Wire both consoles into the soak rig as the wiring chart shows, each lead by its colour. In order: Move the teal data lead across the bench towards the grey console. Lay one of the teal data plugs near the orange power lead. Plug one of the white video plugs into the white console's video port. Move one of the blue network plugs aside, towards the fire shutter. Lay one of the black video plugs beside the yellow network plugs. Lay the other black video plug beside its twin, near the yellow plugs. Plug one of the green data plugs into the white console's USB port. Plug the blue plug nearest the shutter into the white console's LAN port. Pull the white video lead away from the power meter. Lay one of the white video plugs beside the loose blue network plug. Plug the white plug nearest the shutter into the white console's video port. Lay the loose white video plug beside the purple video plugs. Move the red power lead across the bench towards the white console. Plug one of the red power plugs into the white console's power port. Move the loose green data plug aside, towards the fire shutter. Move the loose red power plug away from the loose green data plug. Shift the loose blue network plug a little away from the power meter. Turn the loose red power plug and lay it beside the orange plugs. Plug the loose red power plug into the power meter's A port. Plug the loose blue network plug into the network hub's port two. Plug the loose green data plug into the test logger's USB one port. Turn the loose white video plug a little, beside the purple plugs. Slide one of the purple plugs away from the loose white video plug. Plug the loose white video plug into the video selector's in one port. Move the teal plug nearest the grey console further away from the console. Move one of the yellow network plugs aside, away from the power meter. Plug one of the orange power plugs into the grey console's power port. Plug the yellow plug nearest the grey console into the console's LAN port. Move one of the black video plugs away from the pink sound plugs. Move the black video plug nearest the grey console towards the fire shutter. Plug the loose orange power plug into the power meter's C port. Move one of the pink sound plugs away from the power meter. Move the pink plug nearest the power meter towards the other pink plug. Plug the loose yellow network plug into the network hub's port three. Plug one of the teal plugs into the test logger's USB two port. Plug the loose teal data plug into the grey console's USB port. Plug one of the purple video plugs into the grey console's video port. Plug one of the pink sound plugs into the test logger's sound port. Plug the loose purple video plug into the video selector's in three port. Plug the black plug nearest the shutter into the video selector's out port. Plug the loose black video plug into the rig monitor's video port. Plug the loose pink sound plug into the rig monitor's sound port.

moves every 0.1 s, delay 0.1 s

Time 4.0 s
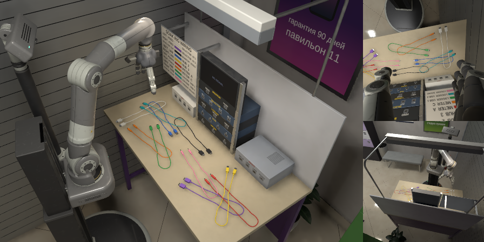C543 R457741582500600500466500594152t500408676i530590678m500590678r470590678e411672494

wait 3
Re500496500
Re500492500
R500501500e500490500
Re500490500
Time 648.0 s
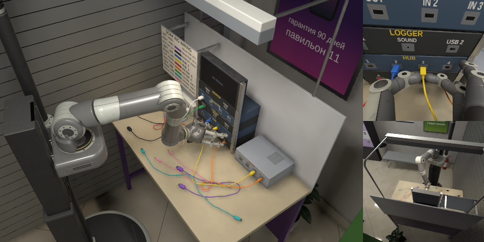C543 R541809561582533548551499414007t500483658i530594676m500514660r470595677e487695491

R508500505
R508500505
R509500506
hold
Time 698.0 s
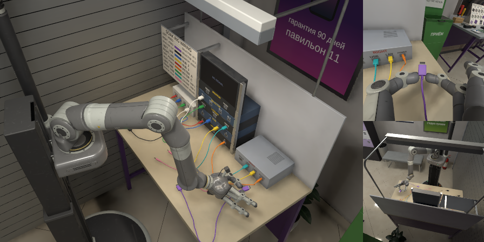C543 R566806465588546511517492402012t500479658i530603672m500514660r470610669e480679450

R484499546501486501500i500495502r500495503e500495509
R485500545501486504500e500493512
R488503544499488508500t500509495i500496502r500497502e500489521
R493509544496490511500r500497502e501489530
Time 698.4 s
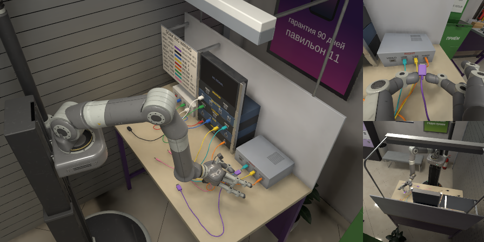C543 R559804484584547528535493407012t500479658i530598675m500514660r470604672e480675455

R502518542494493513500e504497536
R509525538494496513500i500498501r500499500e506505538
R512528534494498511500
R513526529495499509500
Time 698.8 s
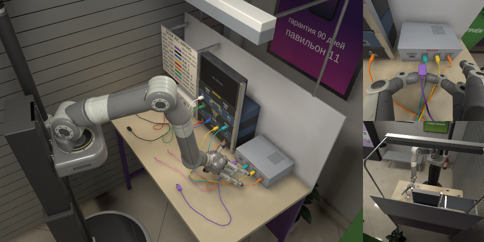C543 R559812503570563533547494412012t500479658i530595676m500514660r470601674e482674470

R511521523497500506500r500498501
R508516516r500496502
R504509509
Rt500508496m500488494
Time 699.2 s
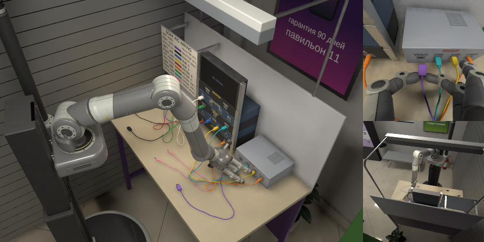C543 R564822513564571530548495412012t500479658i530595676m500514660r470600674e484682480

Rt500506498i500499500m500492496r500497501
Rt500505498m500493497
Ri500501500
Rr500499500
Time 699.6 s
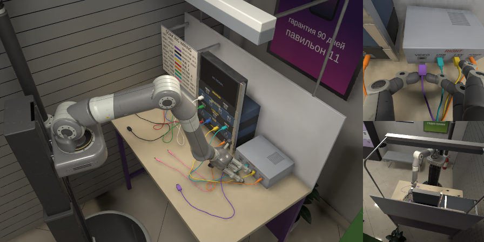C543 R564823514564571530548494412012t500479659i530593677m500514661r470596676e485682481

R500500500500499501500m500492496
R502500500502496502500
R504500499502494502500
R505500500t500506497m500491495
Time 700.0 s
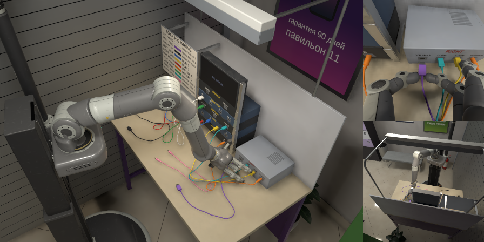C543 R564823515562571533550496413012t500479659i530595677m500514661r470596676e485683478

R505499503501499500500r500499501
R503500505t500505498m500492496
R504500503t500506497m500491495
R504500501t500507496m500489494r500499500
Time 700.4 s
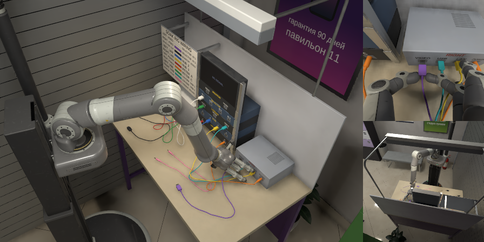C543 R566823515561571535552497415012t500479659i530595677m500514661r470595676e485684474

R502500501t500508496m500488494
Rt500509496m500486493
R501500501t500509495m500485492
Rt500510495m500484491
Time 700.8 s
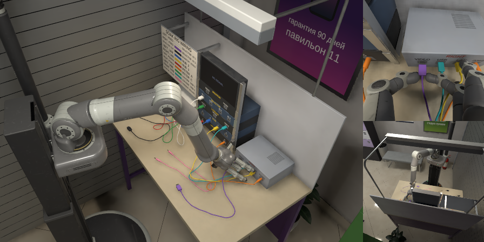C543 R567823515561571535552497415012t500479659i530595677m500514661r470595676e485684474

hold
R501500501501500498500t500513493m500480488
R501501501505500492500
R500501500508499487500m500479487e505519487
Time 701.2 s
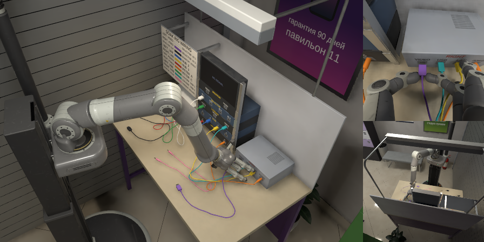C543 R567823516563569536552497415012t500479659i530595677m500514661r470595676e485685474

R500501500510499485500i500499500m500480488
R501501500510500485500
R501502500510500485500t500514492m500479487
R502501501508500488500
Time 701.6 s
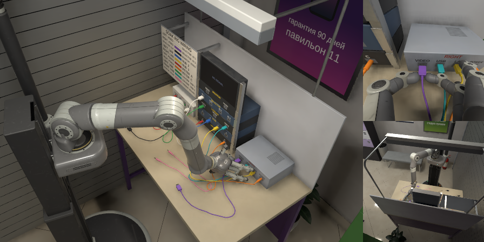C543 R567823516575549544552498415012t500479659i530594677m500514661r470595676e487695467

R503501502505500493500
R505500503
R506499504
R507499504
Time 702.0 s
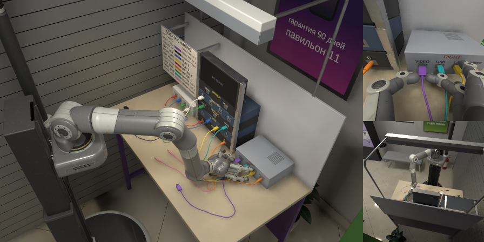C543 R567823516579539547552498414012t500479659i530594677m500514661r470595676e488703461

R508500504
R508500505
R509499506
R510500507
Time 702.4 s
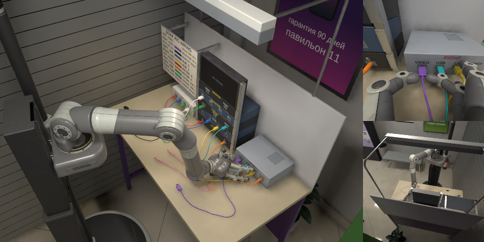C543 R568823516579539547552499414012t500479658i530594677m500514661r470595676e488703461

hold
R507500504
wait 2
R505500503t500513493i500502499m500480488r500501500
R503500502t500508496i500512494m500488493r500511495
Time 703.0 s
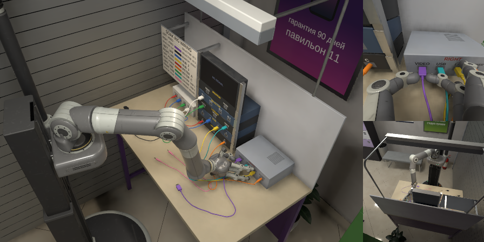C543 R569823517579539547552499414012t500479658i530594677m500515661r470595676e488704462

R501500500t500501499i500521488m500501498r500520489e500497504
R498500498t500497499i500518489m500507499r500526483e500498502
R493499495t500496500i500516489m500508500r500521484
R487498491i500513490r500511491
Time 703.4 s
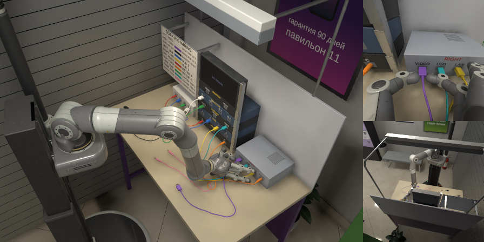C543 R568823517579539547552498414014t500479658i530612667m500516659r470615665e488703463

R484496489t500498500m500502500r500503497
R482494489
R482490489
R483485489
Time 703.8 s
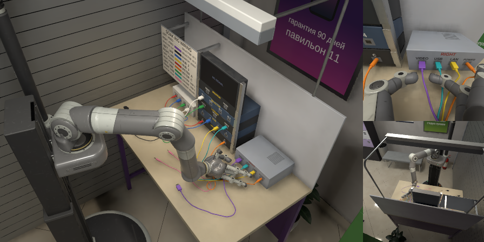C543 R562821512579539547552498414022t500476657i530624657m500522660r470624657e487700458

R485479490
R488476492
R493485496e496483499
hold
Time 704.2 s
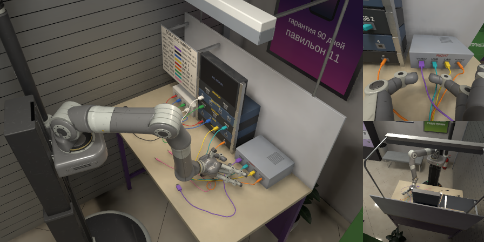C543 R555812508579539547552498414022t500476657i530625657m500522660r470625657e484691453

hold
R500500500
R498498499t500504500m500496500
R491490495t500503500m500497499r500499501
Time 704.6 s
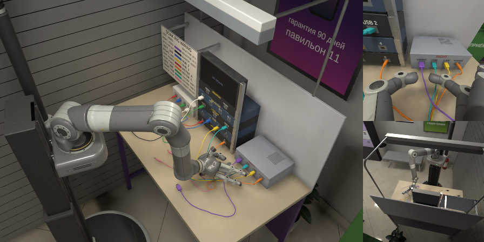C543 R554811507579539547552498414022t500476657i530625657m500522660r470625657e484689454

R483481491t500506498i500497503m500492496r500495505
R472475487499498500500t500501500i500500499m500498499r500500501
R463474486499494501500t500504498i500498502m500492497r500496503
R458478487498489502500t500499500i500502498m500500501r500502498e483468487
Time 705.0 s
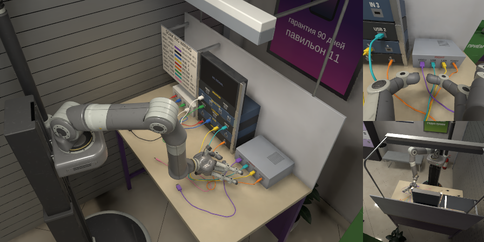C543 R547804504579539548553498415012t500480657i530623659m500516657r470622659e481681450

R455485489497484502500t500504498i500496503m500494498r500499500e485472492
R452493493497482502500t500499502i500501499m500504503r500505496e489480495
R450499495497481503500i500505496
R450502497496481503500i500505496r500508493
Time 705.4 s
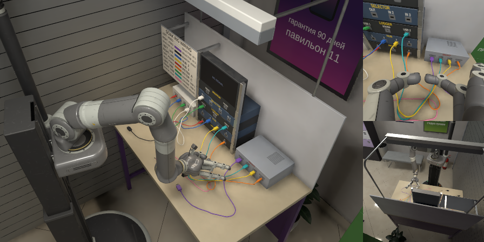C543 R526797499566544561569496428007t500482656i530619662m500513657r470618663e474669446

R451504498496481502500i500503497r500505496
R455505501496481501500
R460505503496481501500e502496511
R466505506496481502500
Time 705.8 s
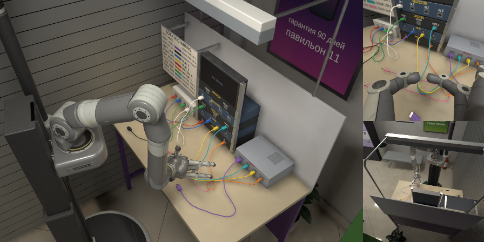C543 R505798499547549573586494449013t500480658i530624657m500517660r470625657e472665445

R471505508495481501500
R476504509495481501500
R481504511495481501500
R485504514495481500500
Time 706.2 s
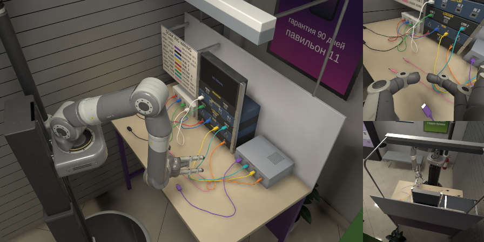C543 R491800502525555580597492475013t500480658i530625657m500517660r470625657e473663453

R488504517496481499500
R491504521496481499500
R493504524495481499500
R496504528495482498500
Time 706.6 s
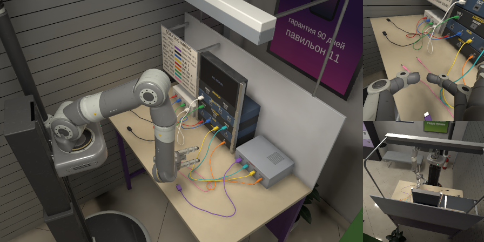C543 R484802510503560580599490504013t500480658i530625657m500517660r470625657e475662464

R498504531496482498500
R500506533496482498500
R502509533496482498500
R503514531497482497500
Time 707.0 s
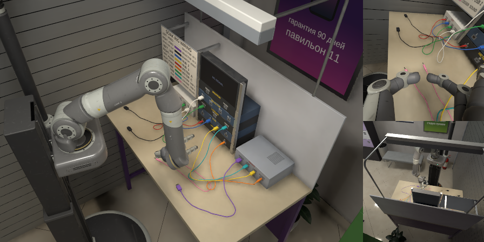C543 R483804523483565574594488532013t500480658i530625657m500517660r470625657e476662479

R504520528497483497500
R504530523498489498500
R504538519499495498500
R504535511
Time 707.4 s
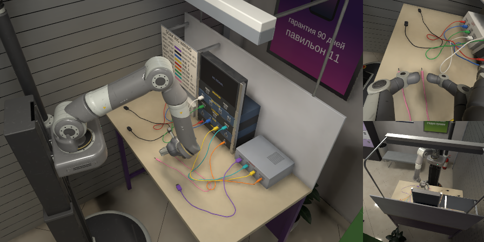C543 R484814535468569565583487554013t500480658i530625657m500517660r470625657e479671492

R503527505
R502515501
hold
hold
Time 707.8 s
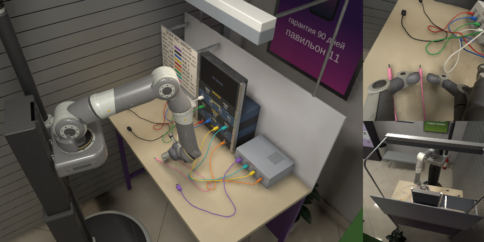C543 R486826539468569565582486555013t500480658i530625657m500517660r470625657e483682495

hold
hold
hold
hold
R499500499
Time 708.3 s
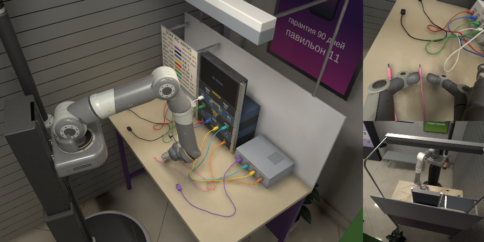C543 R486826539469569565582486555013t500480658i530625657m500517660r470625657e483682495

hold
hold
hold
R499505502
R498510504499500501500
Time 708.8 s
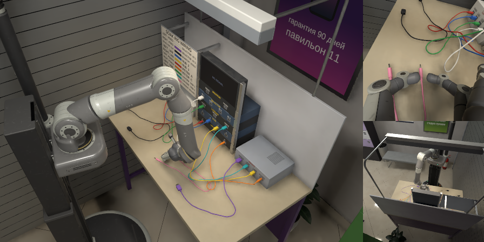C543 R485826538469569565582486555013t500480658i530625657m500517660r470625657e483682494

R498512502
R499512500
R501509499
R501506499
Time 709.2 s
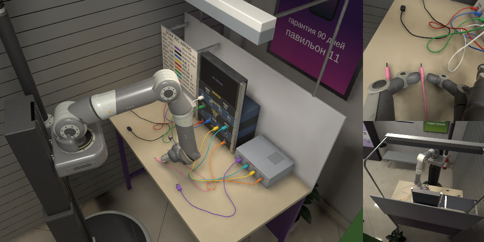C543 R485831539468570564582487555013t500480658i530625657m500517660r470625657e484686496

R499503500
R500502500
hold
hold
Rt500504501m500495500
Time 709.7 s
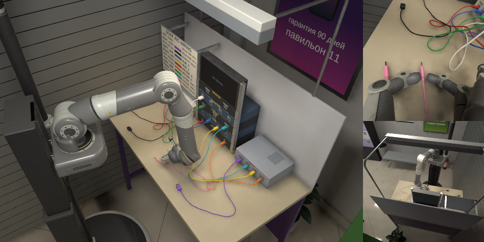C543 R485832539468570564582488555013t500481657i530625657m500517660r470625657e484688496

R500501500
Rt500504501m500495500
Rt500504500m500495500
Rm500495500
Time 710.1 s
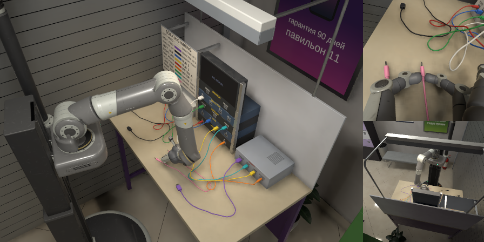C543 R485832539468570564582487555004t500485658i530625657m500512660r470625657e484688496

Rt500499500m500499499
Rt500500499i500497502m500496497r500497502
Rt500501498i500493506m500495496r500493506
Rt500502499i500493506r500493506
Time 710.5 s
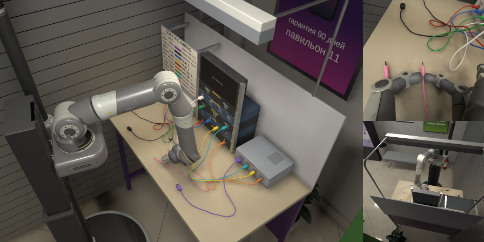C543 R485832539468570564582487555003t500485657i530623658m500511660r470623658e484688496

Ri500492506m500495498r500492506
R500501500500500500500i500492506r500492506
Rt500503499i500492505r500492506
R499501500i500492505r500492506
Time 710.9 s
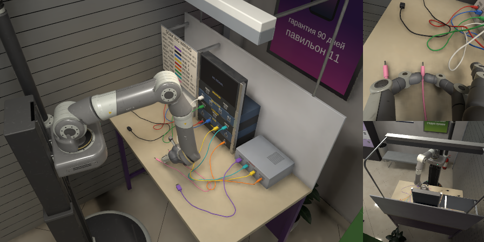C543 R485832539469570564582486555002t500485658i530613666m500510660r470620661e484687495

R499500500t500505498i500492505m500492496
R500499500t500508496i500493504m500488493r500492506
R498495499501500502500t500509495i500493504m500487492
R494488496503499504500t500510495i500492504m500486492r500492506
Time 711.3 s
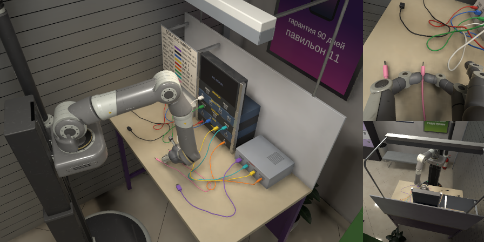C543 R485831539469570565582486555002t500485658i530604671m500510660r470616664e484687495

R487481492506498507500i500493504r500492505
R480478488510498510500t500509495i500495503m500487493r500492505
R475476485512498511500t500510494i500497502m500485491r500492505
R472475483511497511500i500498501r500492505
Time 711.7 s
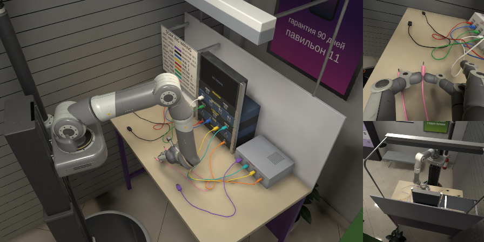C543 R478823535460558571582489555002t500485659i530596676m500511660r470606671e485686489

R471474483510497510500r500492504
R470473484509498509500r500495502
R471471484508500508500
R473469485508501507500r500497501
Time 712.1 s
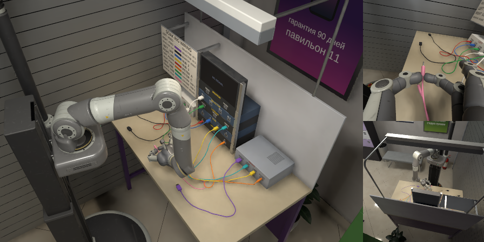C543 R465810528451542577582492556002t500485659i530595676m500511660r470597675e485684479

R476466489507504507500
R481462494506508506500
R489461500506511505500
R497463505506513504500
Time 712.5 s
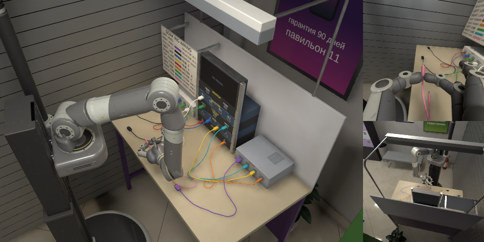C543 R456794524456530585588494548002t500485659i530595676m500510660r470595676e482676469

R502470507505513503500
R504478507504511503500
R509483509503507502500
R518487513t500508495i500499500m500488493
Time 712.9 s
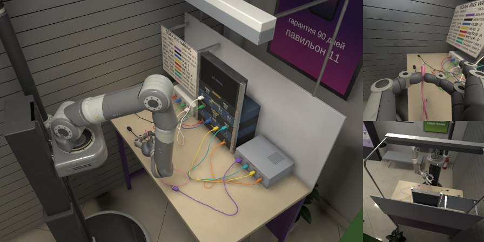C543 R457782527471523593595496531002t500485659i530595676m500510660r470595676e478668461

R528489518500503500500t500506496m500492496r500499501
R536489523499505500500t500505497m500493497
R541491525498509499500t500505496m500493496
R542494525498514498500t500506496i500501500m500491495
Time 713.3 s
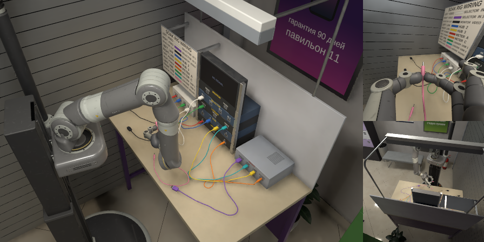C543 R471777536477524594597496525002t500485658i530594677m500511661r470594677e475663463

R543497525498518498500t500507496m500489494
R543500524499520499500t500508495m500488493r500500499e501501505
R541503522500520499500m500487492
R537505520500520499500t500509494m500485491
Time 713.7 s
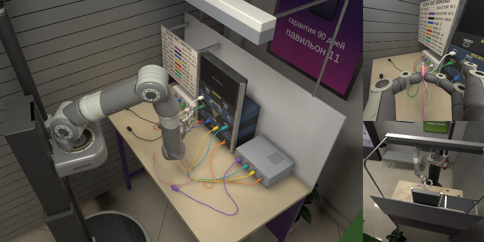C543 R491776547502526596600495500002t500485658i530595676m500511661r470593677e474661465

R532504517499520499500r500501500
R528503514498520499500
R523503512497519500500
R518504509495519500500e498496514
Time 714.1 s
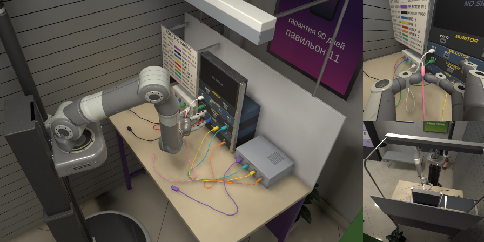C543 R505777555529528592596494472002t500485658i530595677m500511661r470595676e476663467

R513504506495519501500e497494517
R510503505495519501500
R508503503494519501500
R506504501494519502500
